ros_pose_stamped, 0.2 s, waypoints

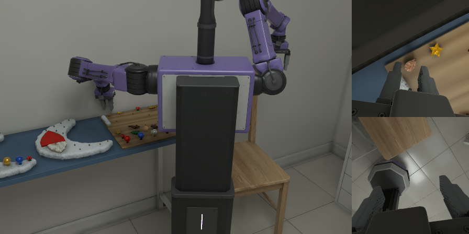R 452 -349 343, 0 0 -100, 0 -100 0, 94. L 573 476 63, 25 -5 -97, -17 -99 1, 30. Base. Camera -1256 80 927, 89 2 -45, 2 -100 1
right_pose: {position: {x: 0.4516, y: -0.3488, z: 0.3432}, orientation: {x: 1.000, y: 0.000, z: 0.000, w: 0.000}}
right_gripper: {position: 0.0940}
left_pose: {position: {x: 0.5732, y: 0.4756, z: 0.0634}, orientation: {x: 0.988, y: -0.084, z: 0.130, w: 0.016}}
left_gripper: {position: 0.0300}
base: {forward: 0.0000, left: 0.0000, turn_left: 0.000}

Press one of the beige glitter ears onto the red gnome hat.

right_pose: {position: {x: 0.4509, y: -0.3486, z: 0.3435}, orientation: {x: 1.000, y: 0.000, z: 0.001, w: 0.000}}
left_pose: {position: {x: 0.5756, y: 0.4750, z: 0.0619}, orientation: {x: 0.988, y: -0.084, z: 0.133, w: 0.016}}
